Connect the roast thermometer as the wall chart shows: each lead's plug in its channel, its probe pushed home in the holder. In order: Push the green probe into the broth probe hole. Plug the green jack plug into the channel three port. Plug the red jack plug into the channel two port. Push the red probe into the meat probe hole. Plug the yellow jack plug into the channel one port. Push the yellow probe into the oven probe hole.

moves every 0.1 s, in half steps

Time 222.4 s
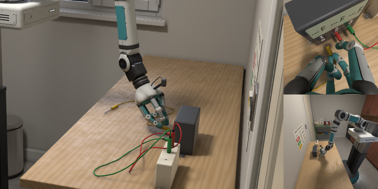C518 R528654642549577459416554499019t500528600i533489647m508508648r491510649l467489647e472507669

hold
hold
R496500498497500487500
R496500498496500475500
R496500501498498481500
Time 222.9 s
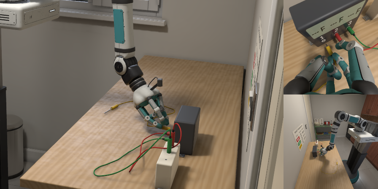C518 R528654642557571458422562498019t500529600i533489647m508508648r491510649l467489647e472509669

hold
hold
hold
R505496496500498503500
R511496494
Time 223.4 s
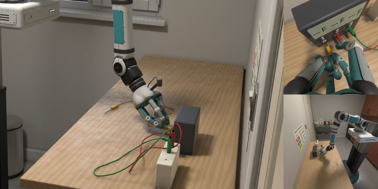C518 R529654642558570458422562497019t500529600i533489647m508508648r491510649l467489647e473510669

R511496494501498502500
R508498497
R508498497
R506498495
R506498495502502506500
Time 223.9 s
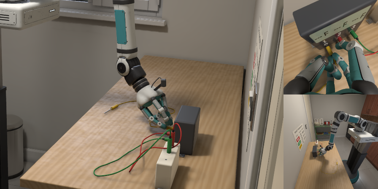C518 R532654641557571459421561497019t500528600i533489647m508508648r491510649l467489647e473510668

R508496497503502510500
R506496498
hold
R502498499500500500500
hold
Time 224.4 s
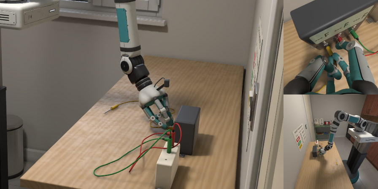C518 R533654641553574460418558498020t500528600i533489647m508509649r491511649l467489647e472509668

hold
R506496498
R510496497
R509496495
hold
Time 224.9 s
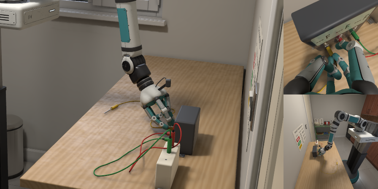C518 R534654641553575460418558499021t500529600i533489647m508510649r491512649l467489647e472509668

hold
hold
Rm495494496r505493496
Rm494492494r509489493
hold
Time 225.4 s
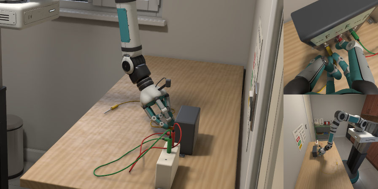C518 R534654641553575460418557499018t500528600i533489647m508507648r491509648l467489647e472509667

Rm494495496r508493495
Rm494498497r507496496
Rm494498497
hold
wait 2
R508496497
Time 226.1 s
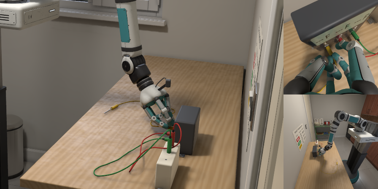C518 R534654641553575460418557499018t500528600i533489647m509507647r491508648l467489647e472509667

R512496496
R515494496
R517494496
R519494495
R521494494
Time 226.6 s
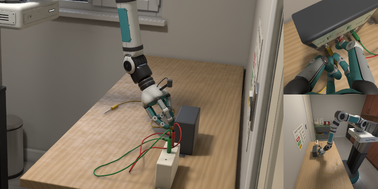C518 R535654641552575460418557499021t500528600i533489647m509510648r492511649l467489647e472509667

R519494495m494493496r507492495
hold
hold
hold
R505496496
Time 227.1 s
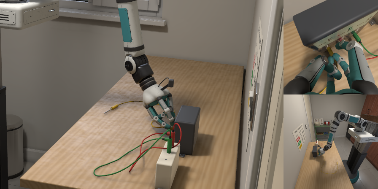C518 R536654641552575460418557499021t500529600i533489647m509510648r492512649l467489647e472509667

R498498497
R490498497
R484498500
R486498501m496497497r506496497
Rm495498497r507498497
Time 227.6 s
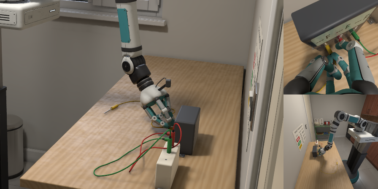C518 R534654641554574460418558498015t500528600i533489647m507505646r492505647l467489647e472509668

Rm495498497r507498497
Rm495497497r507497497
Rm504506501r496506501
hold
Rm504506501
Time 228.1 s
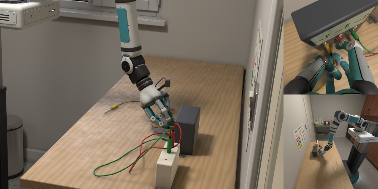C518 R533654641554574460419558498021t500528600i533489647m510509646r490509647l467489647e472509668

Rm504506500r496506500
Rm503507500r497507500
Rm501506500r499505499
Rm500504501r500503500
hold
hold
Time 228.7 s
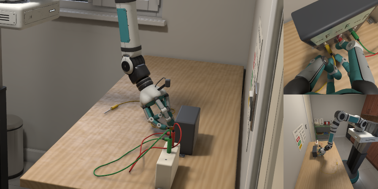C518 R533654641554574460419558498030t500529600i533489647m512516647r488516647l467489647e472509668

hold
R494490502500508497500
R489482509503518495500
R485478520507528492500
R478474530507534492500
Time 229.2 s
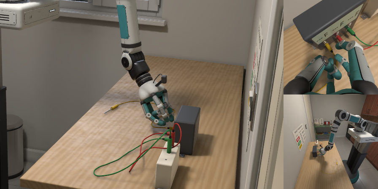C518 R531650644550573454422561513030t500528600i533489647m512516647r488516647l467489647e472507672

R468474541505536491500
R463476550505536491500
R457480562507536492500
R452482571507536492500
R447484581507534492500
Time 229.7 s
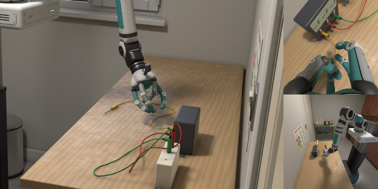C518 R520645661539573443437566541030t500528600i533489647m512516647r488516647l467489647e469501688

R443488586507534492500
R442492587507534492500
R443496589507534492500
R443500586507536492500
R445504582507536492500
